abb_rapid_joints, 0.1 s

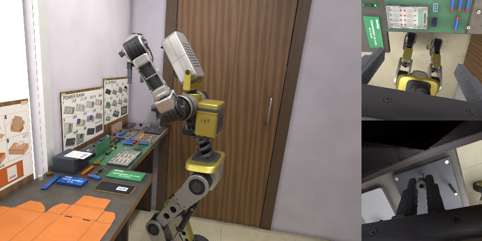R joints 60 60 -49 65 -121 96 -98, 487 -541 75, 1 -20 -98, -100 -8 0, 14. L joints 152 21 -110 88 -34 99 -118, 335 69 420, 0 0 -100, 0 -100 0, 110. Torso joints 367. Base. Camera -343 1161 515, 34 -91 -23, -93 -37 7
T_ROB_R: MoveAbsJ [60.5,59.8,-48.5,64.5,-121.1,96.0,-97.7], vmax, fine, tool0;
T_ROB_R: g_MoveTo 14.1;
T_ROB_L: MoveAbsJ [151.8,21.1,-109.7,88.4,-34.0,99.1,-118.4], vmax, fine, tool0;
T_ROB_L: g_MoveTo 110.0;
Set_torso [367.1];
Set_base [0.0,0.0,0.0];

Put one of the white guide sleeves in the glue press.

T_ROB_R: MoveAbsJ [59.4,59.4,-48.8,63.2,-121.3,93.8,-98.0], vmax, fine, tool0;
T_ROB_R: g_MoveTo 9.0;
Set_base [-0.1,0.0,0.0];
